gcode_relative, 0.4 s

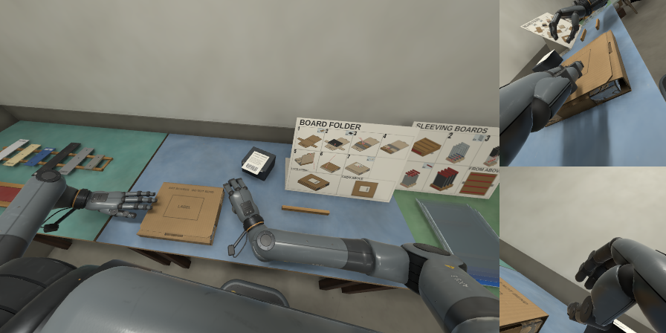R 418 151 900, 63 56 -54, 46 29 84, 30, tips 17 23 123, 26 70 124, 6 70 125, -15 71 121. L 292 502 828, 11 -23 -97, -39 88 -26, 28, tips 58 -103 74, 33 -143 96, 6 -153 101, -22 -144 97. Base. Head 12 50. Camera 125 16 1420, 63 13 -77, 21 -98 0

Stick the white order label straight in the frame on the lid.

T1 G91 G1 X20.2 Y-6.8 Z-0.7 A-1.7 B-0.4 C-16.3 S30.2
